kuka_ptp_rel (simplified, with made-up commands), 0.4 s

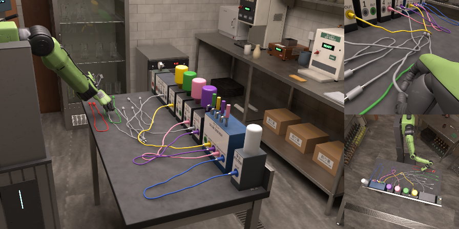R joints 13 34 70 -109 160, 360 -539 31, 13 -38 -92, -98 -21 -5, 0, tips 18 36 107, 19 54 109, 6 44 68, -10 41 60. Torso joints 829. Base. Camera -1362 -20 845, 80 -43 -42, -46 -89 4

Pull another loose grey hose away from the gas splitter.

PTP_REL {A1 -0.07, A2 0.13, A3 0.20, A4 -0.15, A5 -0.05}
SET_torso({t1 38.1})
